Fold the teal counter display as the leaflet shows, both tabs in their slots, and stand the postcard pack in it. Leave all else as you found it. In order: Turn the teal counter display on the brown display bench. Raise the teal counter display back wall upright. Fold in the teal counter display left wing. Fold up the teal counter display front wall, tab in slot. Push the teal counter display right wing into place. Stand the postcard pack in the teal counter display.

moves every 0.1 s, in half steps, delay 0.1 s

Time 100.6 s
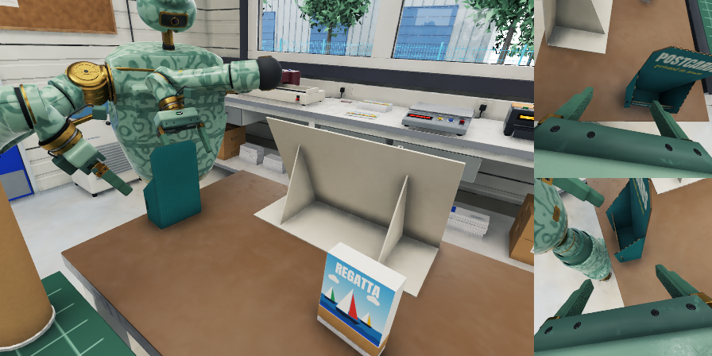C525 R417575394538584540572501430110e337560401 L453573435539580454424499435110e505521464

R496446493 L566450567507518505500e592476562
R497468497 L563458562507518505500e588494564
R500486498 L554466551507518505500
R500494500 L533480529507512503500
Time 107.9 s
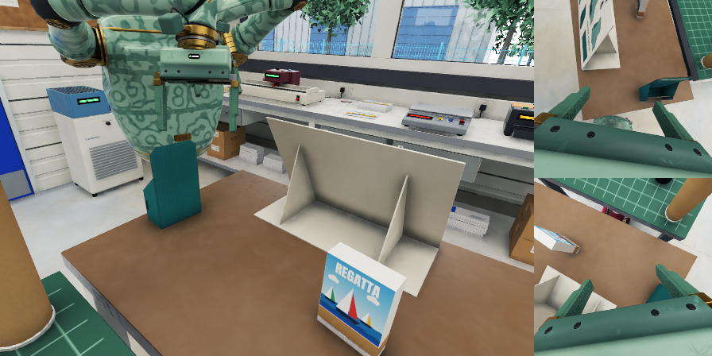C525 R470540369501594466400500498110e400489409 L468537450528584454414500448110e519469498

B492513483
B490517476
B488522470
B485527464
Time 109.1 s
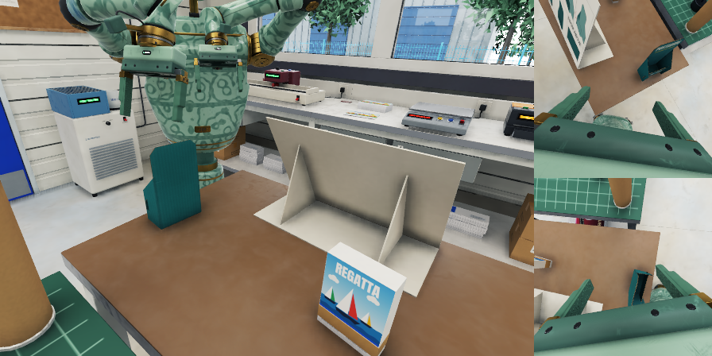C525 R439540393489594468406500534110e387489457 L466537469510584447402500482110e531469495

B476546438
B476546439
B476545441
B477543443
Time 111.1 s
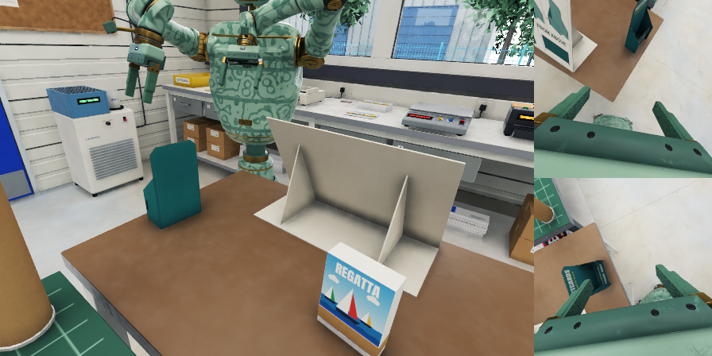C525 R419540435475594477433500574110e403489512 L478537489484584449405500531110e549469481

B513529500
B515533500
B516537500
B518541500
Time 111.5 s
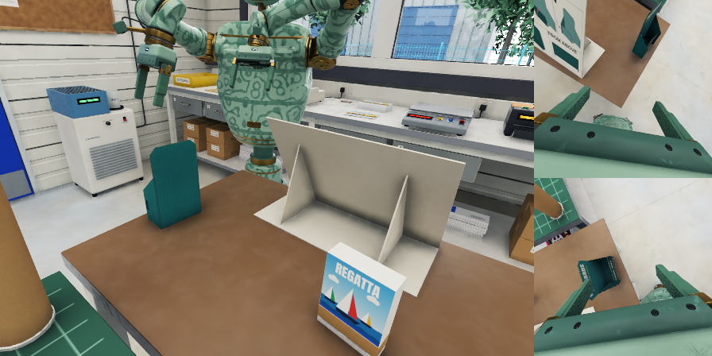C525 R430540426475594477433500574110e415489502 L489537480484584449405500531110e561469471

B520544500
B521547500
B522550500
B524553500
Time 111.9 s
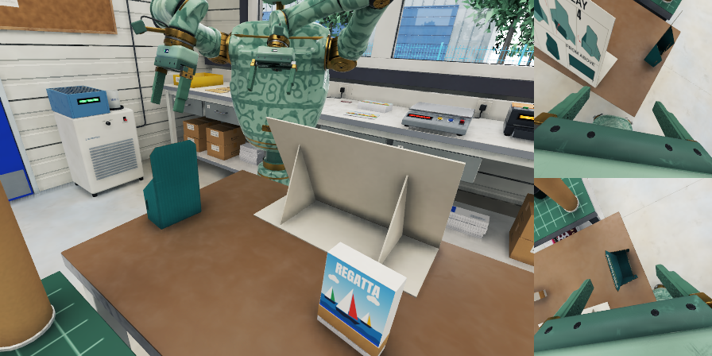C525 R447540412475594477433500574110e432489488 L506537466484584449405500531110e578469457

B525555500
B525556500
B525557500
B526558500
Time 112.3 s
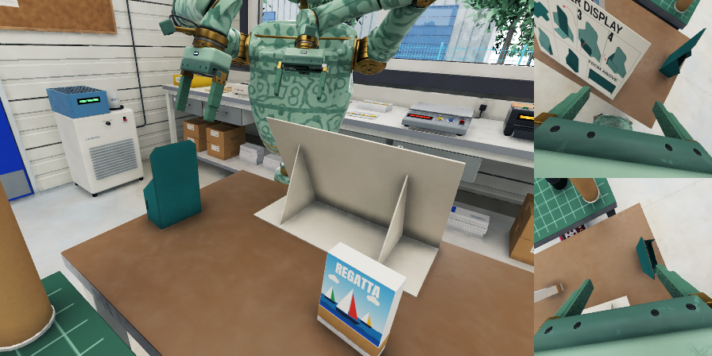C525 R467540394475594477433500574110e453489470 L526537449484584449405500531110e598469439

B526559500
B526559500
B526558499
B526557499
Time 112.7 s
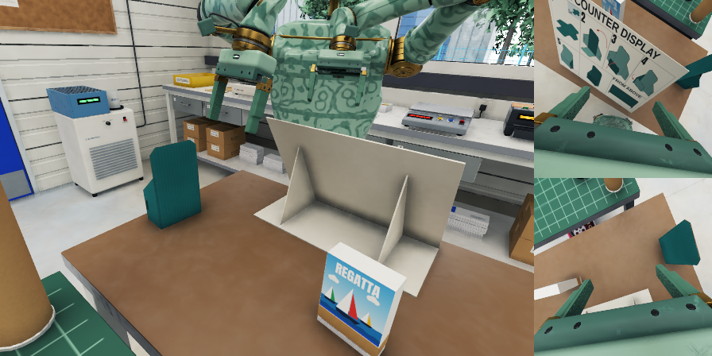C525 R489540376475594477433500574110e474489452 L548537430484584449405500531110e620469421

B525556500
B524554500
B523552500
B522550500
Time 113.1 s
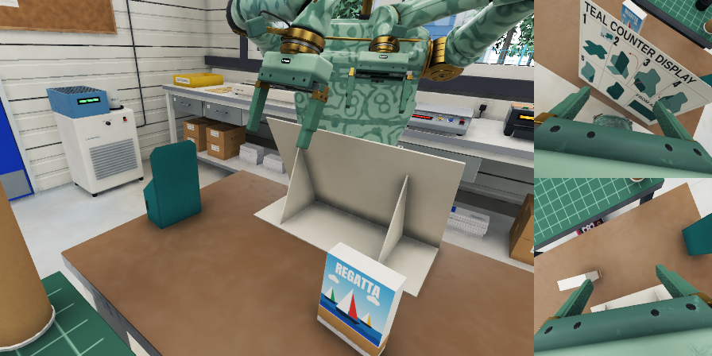C525 R508540359475594477433500575110e494489435 L568537413484584449405500531110e639469404

B521547500
B520544500
B518540500
B516537500
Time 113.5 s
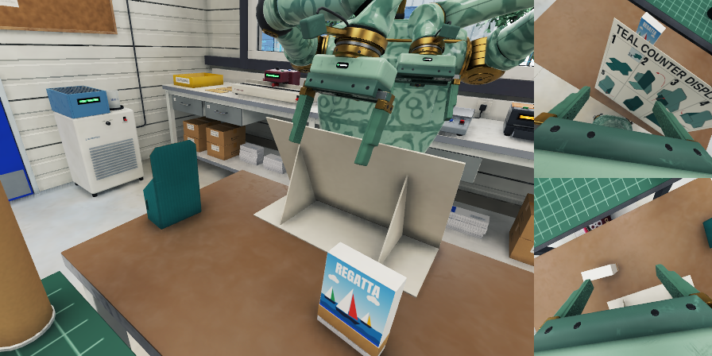C525 R525540344475594477433500575110e510489422 L584537399484584449405500531110e655469390

B514533500
B513528500
B511523500
B508519500
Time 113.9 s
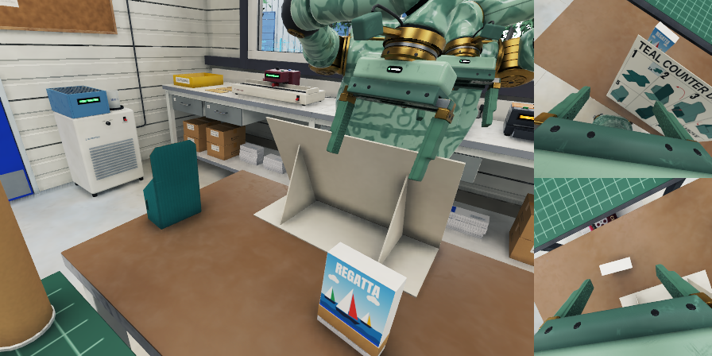C525 R537540335475594477433500575110e520489412 L596537389483584449405500531110e666469381

B506515500
B504510500
hold
hold
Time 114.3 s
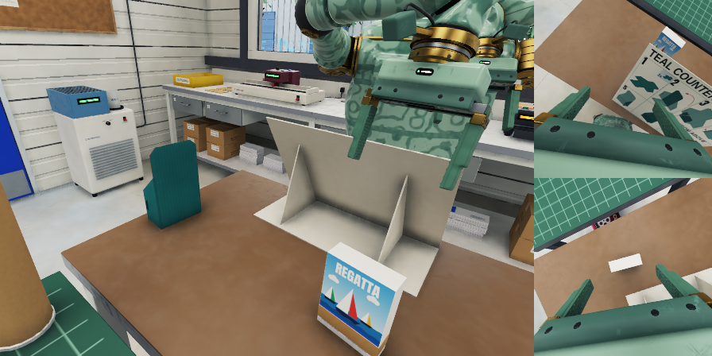C525 R542540331475594477433500575110e524489409 L601537385483584449405500531110e670469378

hold
hold
hold
hold
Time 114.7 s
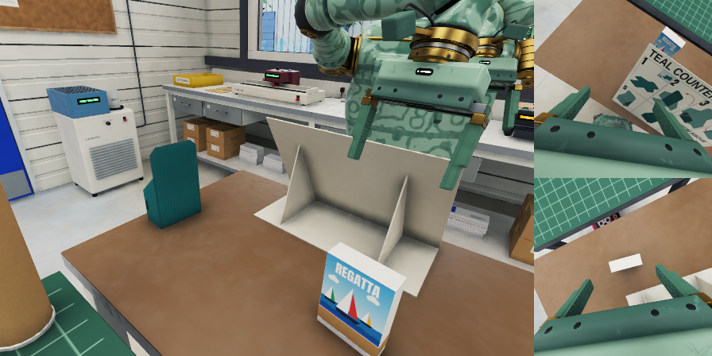C525 R541540331475594477433500575110e524489409 L600537385484584449405500531110e670469378

hold
R498528502500498500500
R498558502500496500500
R498576502500496500500
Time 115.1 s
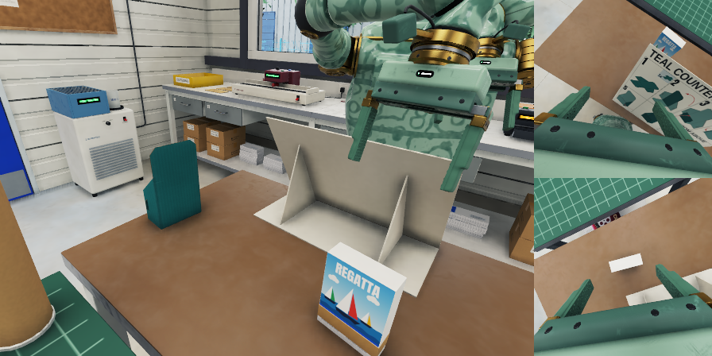C525 R541544331475594477433500574110e523492409 L600537386484584449405500531110e670469378

R498580502498496500500
R499572504498496500500
R501556504500496500500
R500530502
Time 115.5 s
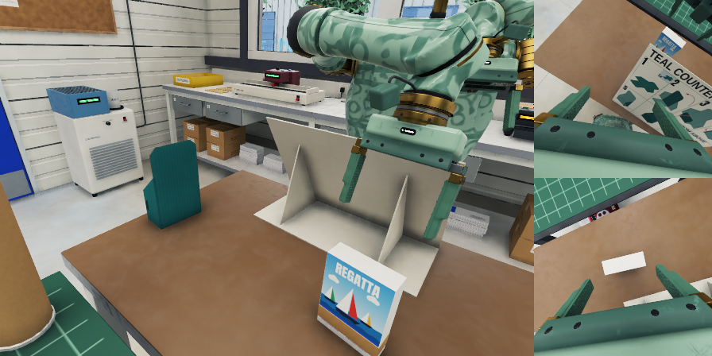C525 R541561332475594476430500572110e520501409 L600537385484584449405500531110e670469378

hold
R500498502
hold
hold
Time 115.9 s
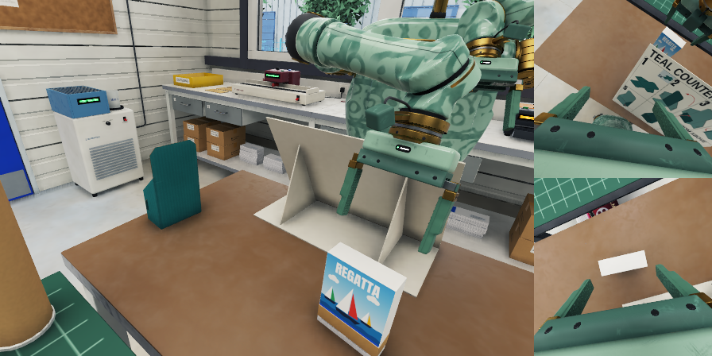C525 R541563332476594476430500571110e520501409 L600537385484584449405500531110e670469378

hold
R492528493
R485556487500498500500
R484562485
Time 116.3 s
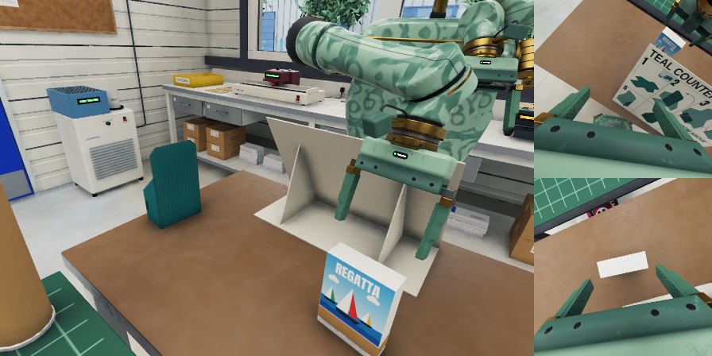C525 R539569331476594476430500571110e521505408 L600537386484584449405500531110e670469378

R487552487
R490540492498500500500
R492530493
R495516497
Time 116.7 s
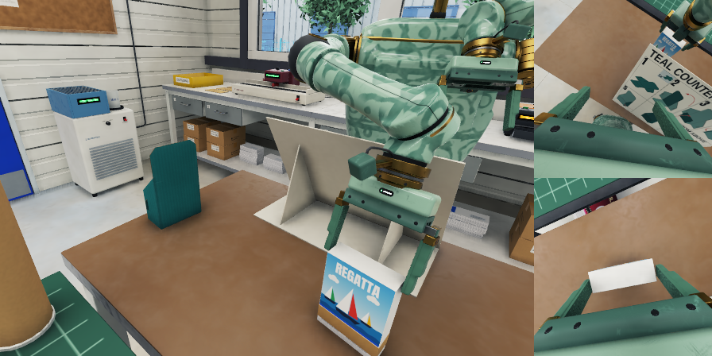C525 R537579328476594476429500571110e522512407 L600537385484584449405500531110e670469378

hold
hold
hold
R500498500500500500460
R500500500500500500460
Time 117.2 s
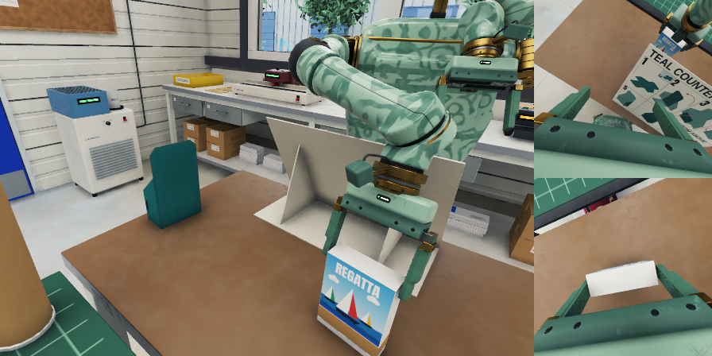C525 R536579328476594476429500571109e522512407 L600537385484584449405500531110e670469378

R500500502500500500490
R500500502500500500490
R500488500500500500490
R500464502
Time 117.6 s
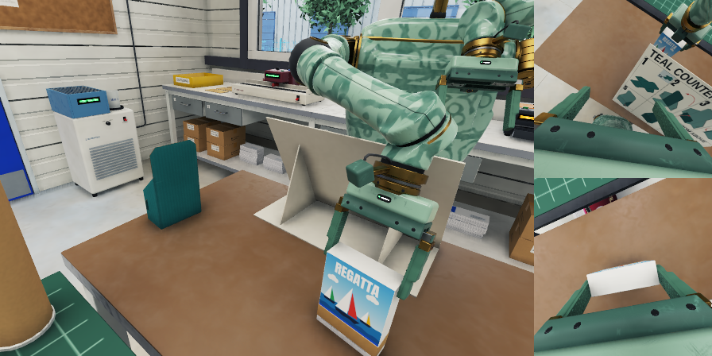C525 R537579328476594476429500571105e523512407 L600537385484584449405500531110e670469378

R499440504500498500500
R494424510498494500500
R480416521498488500500
R463414535500482500500
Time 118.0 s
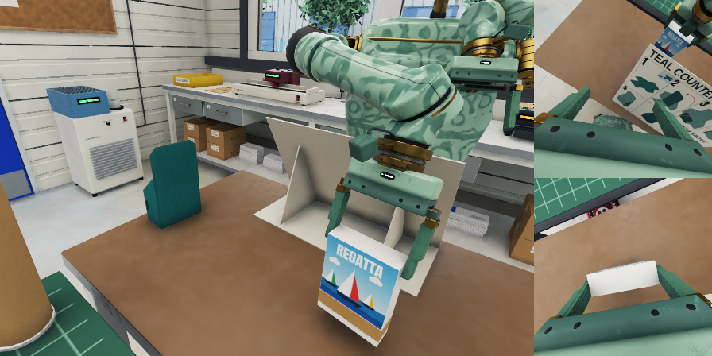C525 R535567329476594475427500568105e517503410 L600537385484584449405500531110e670469378

R450416544500478500500
R445420549498472500500
R444426551500468500500
R440428554500466500500
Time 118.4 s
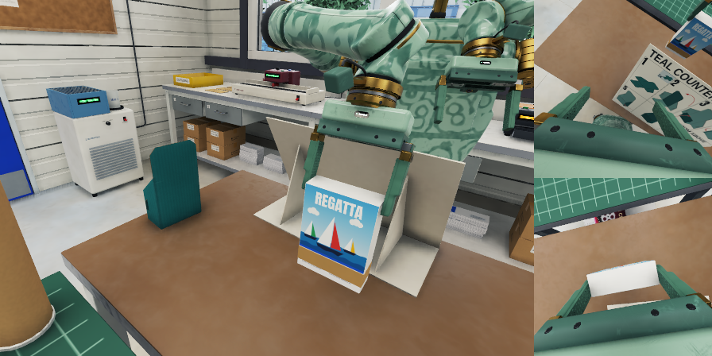C525 R525550339482594471415500553105e502493422 L600537385484584449405500531110e670469378

R437430557500464500500
R434434562500464500500
R432438564500466500500
R430444563498466500500
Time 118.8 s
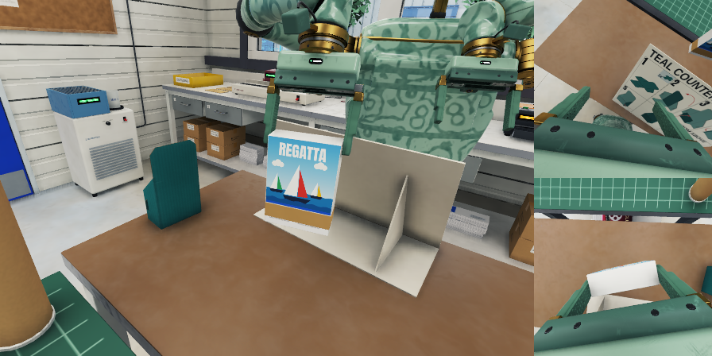C525 R511536351490594468404500529105e489488439 L600537385484584449405500531110e670469378

R432452562498464500500
R434462562500464500500
R433466560500466502500
R432470560500466502500
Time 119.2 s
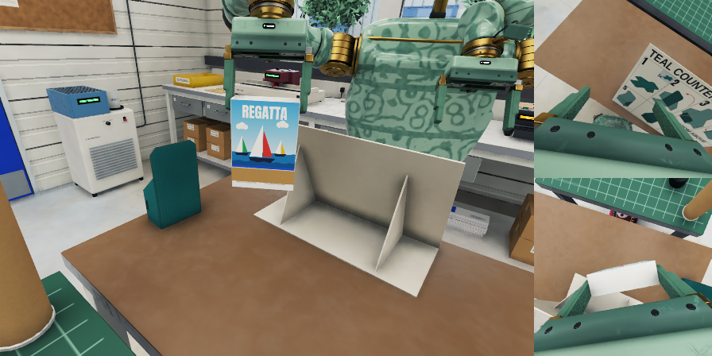C525 R496527365499594466400500503105e481488455 L600537385484584449405500531110e670469378

R432472562498464500500
R430474563498464500500
R430476563500466500500
R433478560500466500500
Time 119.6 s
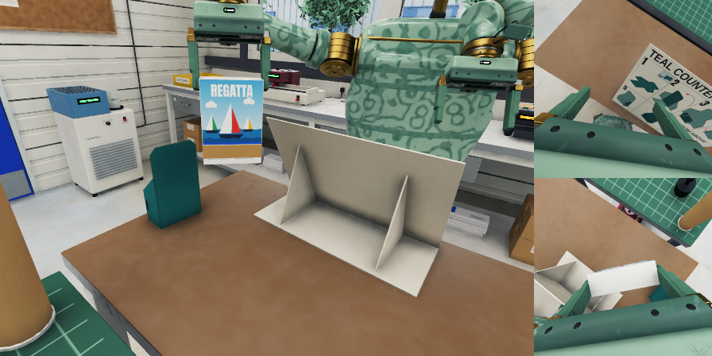C525 R481522378508594467403500476105e478490467 L600537385484584449405500531110e670469378

R433482560500466500500
R433486560500464500500
R435490559498468500500
R435494558498474500500
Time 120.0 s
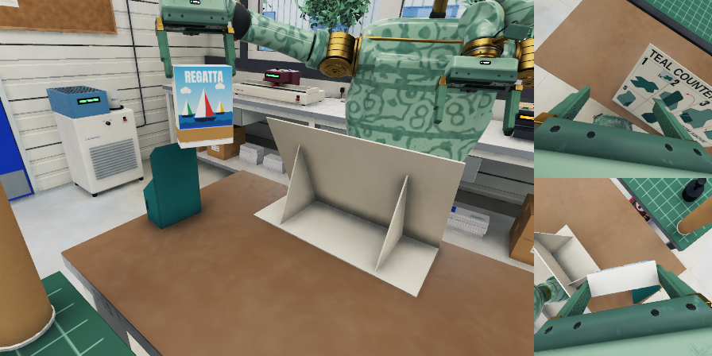C525 R467519391517594470412500452105e477492474 L600537385484584449405500531110e670469378

R435498558500476500500
R433500560500480500500
R435500558500482500500
R440502554500482500500
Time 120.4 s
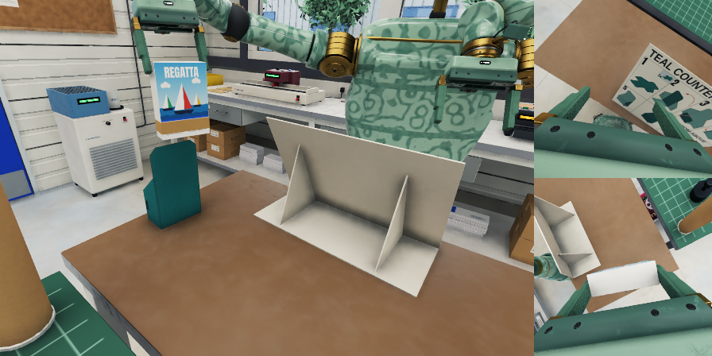C525 R452519403522594473422500438105e477492476 L600537385484584449405500531110e670469378

R451504546500482502500
R463508535500486502500
R473520526500490500500
R482542518
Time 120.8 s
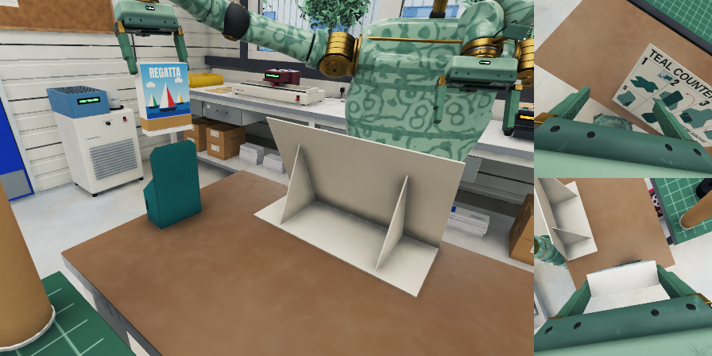C525 R442521412525594476430500429105e477492476 L600537385484584449405500531110e670469378

R489540513
R495518507
hold
hold
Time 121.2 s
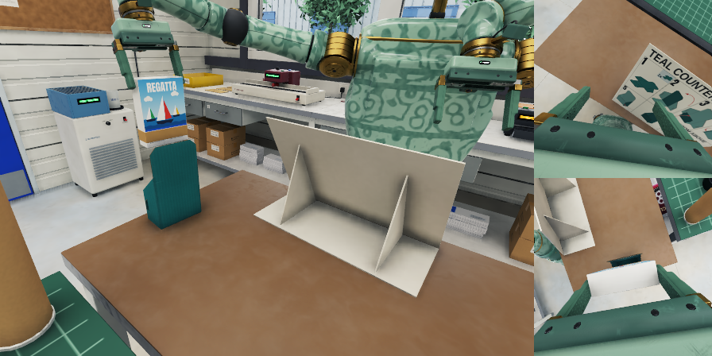C525 R440528415525594476431501428105e476495477 L600537385484584449405500531110e670469378

hold
hold
R502526500
R503558497
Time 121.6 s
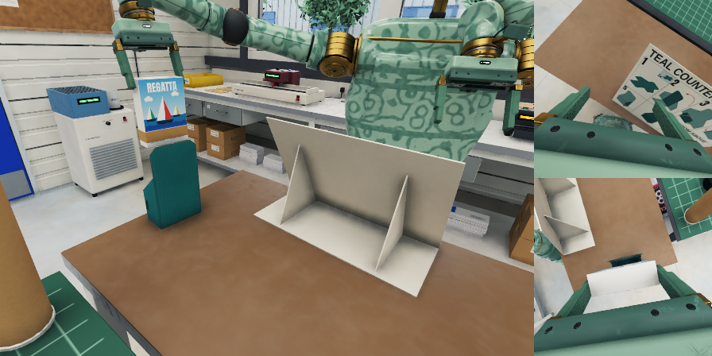C525 R440529414525594476431500428105e476496478 L600537385484584449405500531110e670469378

R505576497500498500500
R505582497
R505582497
R507578496
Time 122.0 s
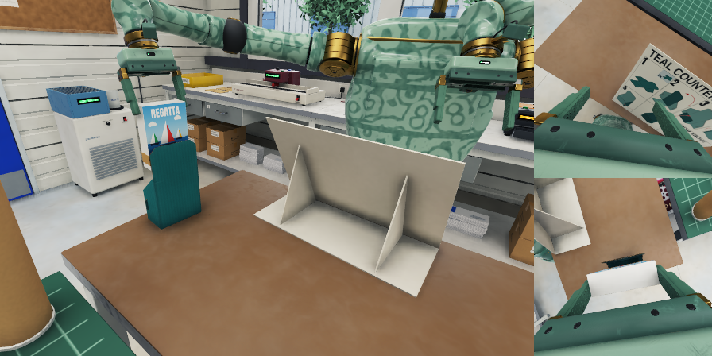C525 R441547413525594477431500427105e475503481 L600537385484584449405500531110e670469378

R507576496
R506576499e497514503
R504580499e499512496
R502580502e500514492
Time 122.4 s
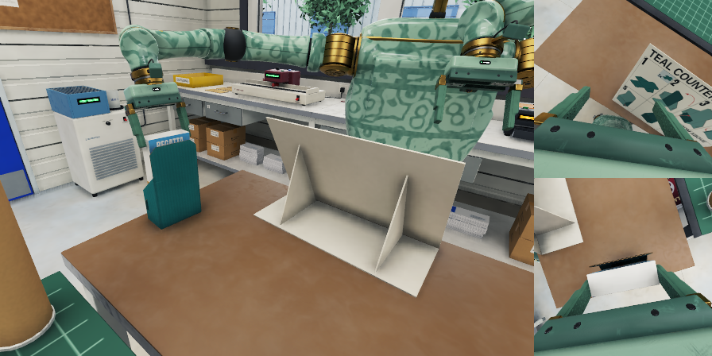C525 R442564412525594476431500427105e474507481 L600537385484584449405500531110e670469378

R502564502500500500500
R500546502
R500530502
R500520502
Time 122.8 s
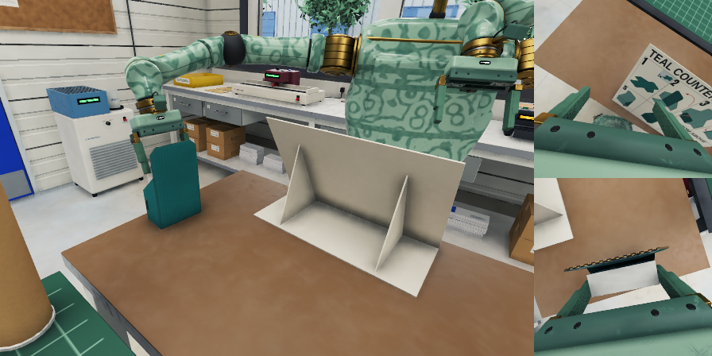C525 R442578412525594476431500427105e474509479 L600537385484584449405500531110e670469378

R502508502
hold
hold
hold
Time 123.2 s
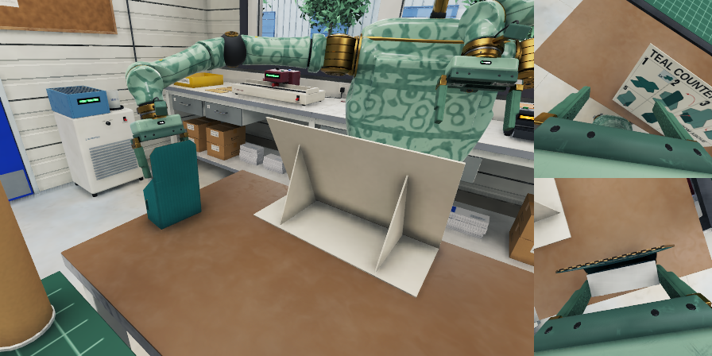C525 R442579412525594477431500427105e474509478 L600537385484584449405500531110e670469378

R500498500
hold
hold
R500498502
R500496502500500500500
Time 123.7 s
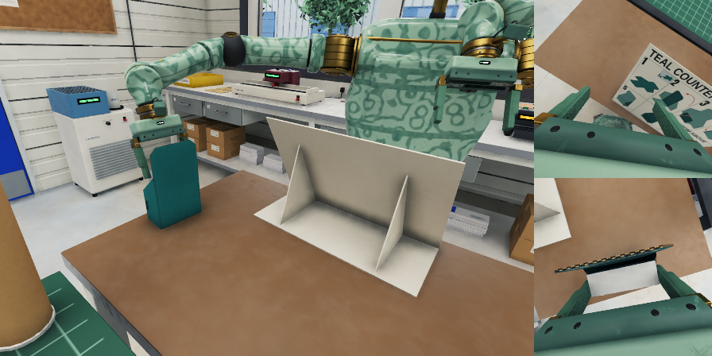C525 R442579412525594477431501427105e474509478 L600537385484584449405500531110e670469378

hold
hold
R502496500
hold
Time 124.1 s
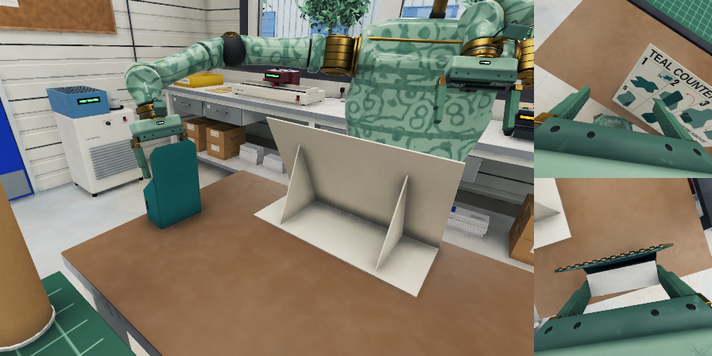C525 R442579412525594477431501427105e474509478 L600537385484584449405500531110e670469378

R502498500500500500510
hold
hold
hold
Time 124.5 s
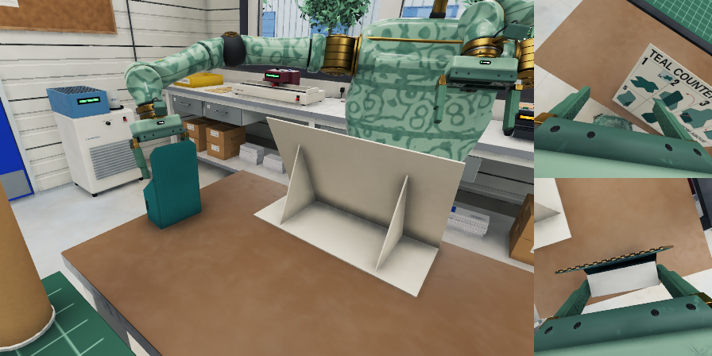C525 R442579412525594477431501427110e474509478 L600537385484584449405500531110e670469378

R495490505498500500500
R488470511
R488450519
R495434526
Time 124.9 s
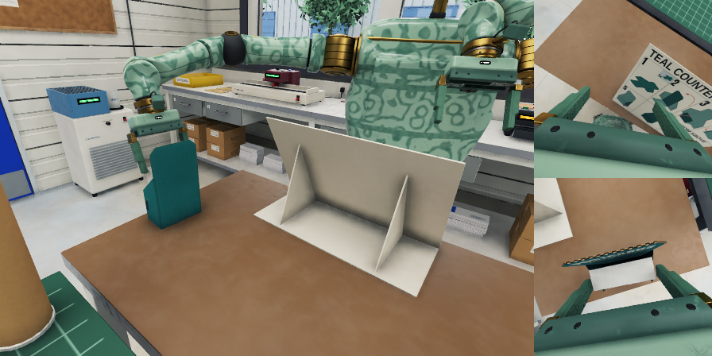C525 R440573414525594476431500427110e474508480 L600537385484584449405500531110e670469378

R507420533
R518412545
R526412554
R529416557
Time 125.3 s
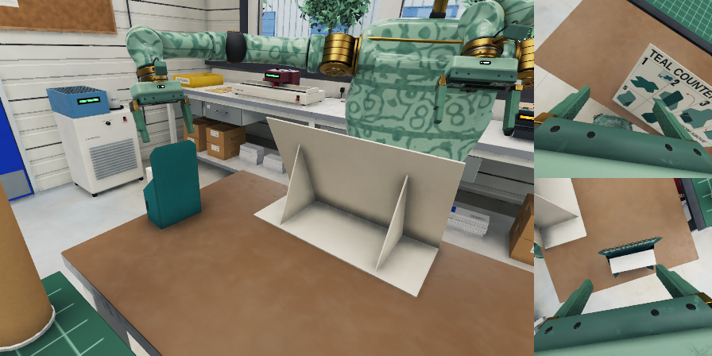C525 R443555423525594476431499428110e475509492 L600537385484584449405500531110e670469378

R524436544
R513468522502500500500
R506490507
hold
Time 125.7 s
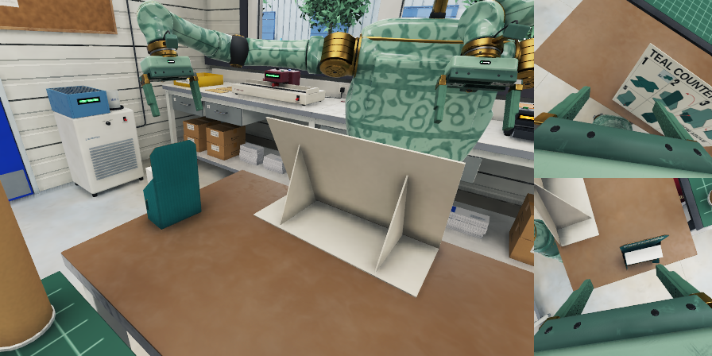C525 R446546429525594476431500428110e476511498 L600537385484584449405500531110e670469378

hold
hold
hold
hold
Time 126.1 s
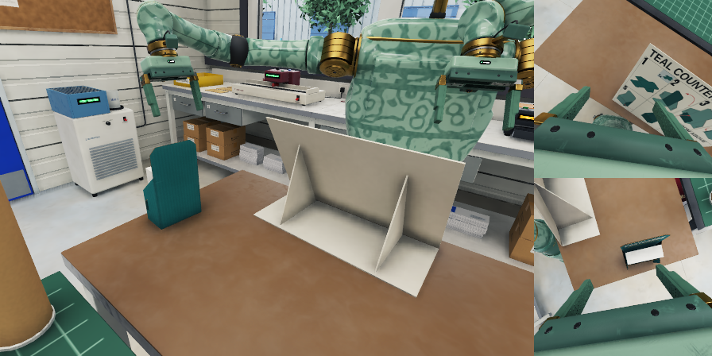C525 R446546429525594476431500428110e476511498 L600537386484584449405500531110e670469378

hold
hold
hold
hold
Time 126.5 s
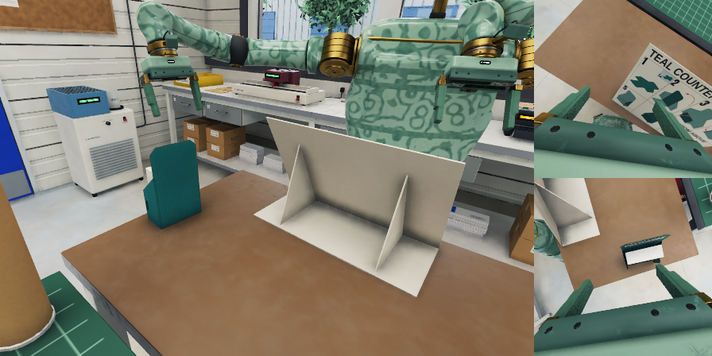C525 R446546429525594476431500428110e476511498 L600537386484584449405500531110e670469378

done
